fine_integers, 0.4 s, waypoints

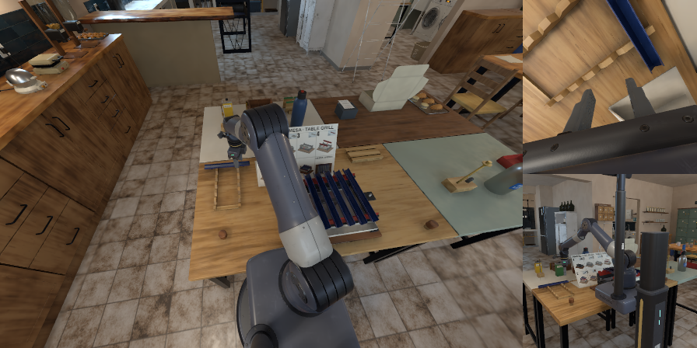R 619 176 132, -1 0 -100, 93 -36 -1, 45. Base. Head -8 52. Camera 16 144 793, 61 -9 -79, -14 -99 0
61868,17576,13248,-25858,-17685,115,4462,0,0,0,-1387,9082

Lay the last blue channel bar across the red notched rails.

69878,26525,10522,-22382,-21892,58,4462,-9,-10,0,-1387,9097
